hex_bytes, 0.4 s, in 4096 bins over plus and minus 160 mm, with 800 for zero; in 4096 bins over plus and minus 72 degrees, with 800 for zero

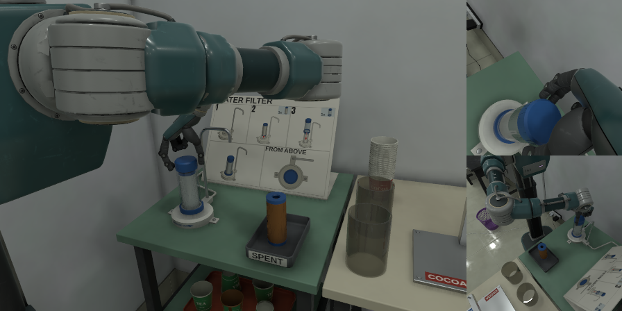R -148 333 822, 13 99 -1, -99 13 8, 65, tips 15 6 125, 23 87 125, 6 87 126, -10 41 66, -22 39 59. Camera 499, -3 37 93, 100 7 0

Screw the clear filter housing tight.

81B7FE80A804737271509800800800800800800800800800800800800800800800
